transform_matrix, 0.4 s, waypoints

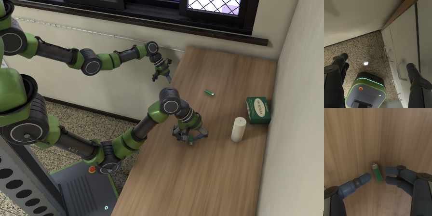R 578 -308 889, 1 -1 -100, -80 60 -1, 26, tips 0 -22 130, 12 21 130, -12 21 130. L 715 224 658, 6 -2 -100, 39 -92 4, 126, tips 0 75 145, 12 -74 147, -12 -74 147. Camera 241 -862 1869, 24 59 -77, 90 -44 -5
right matrix: -0.601 -0.799 0.012 0.578 -0.799 0.601 -0.008 -0.308 -0.001 -0.014 -1.000 0.889; gripper: 0.026; thumb: 0.000 -0.022 0.130; index: 0.012 0.021 0.130; middle: -0.012 0.021 0.130
left matrix: 0.917 0.395 0.055 0.715 0.396 -0.918 -0.022 0.224 0.042 0.042 -0.998 0.658; gripper: 0.126; thumb: 0.000 0.075 0.145; index: 0.012 -0.074 0.147; middle: -0.012 -0.074 0.147

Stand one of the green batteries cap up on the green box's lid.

right matrix: -0.600 -0.800 0.013 0.581 -0.800 0.600 -0.008 -0.309 -0.001 -0.015 -1.000 0.860; gripper: 0.027; thumb: 0.000 -0.023 0.129; index: 0.012 0.022 0.130; middle: -0.012 0.022 0.130
